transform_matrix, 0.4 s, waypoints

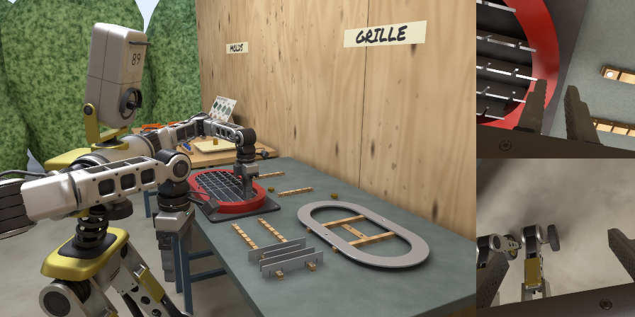R 328 -280 156, 0 0 -100, 0 -100 0, 110. L 381 301 85, 0 1 -100, 53 -85 -1, 21. Base. Camera 589 -948 569, -18 95 -27, 98 18 -4
right matrix: 1.000 0.000 0.000 0.328 0.000 -1.000 -0.001 -0.280 0.000 0.001 -1.000 0.156; gripper: 0.110
left matrix: 0.846 0.534 -0.002 0.381 0.534 -0.846 0.006 0.301 0.002 -0.006 -1.000 0.085; gripper: 0.021
base: 0.000 0.000 0.000

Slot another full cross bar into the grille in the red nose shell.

right matrix: 1.000 0.000 0.000 0.328 0.000 -1.000 0.000 -0.280 0.000 0.000 -1.000 0.156
left matrix: 0.846 0.533 0.002 0.451 0.533 -0.846 0.001 0.171 0.002 0.000 -1.000 0.085
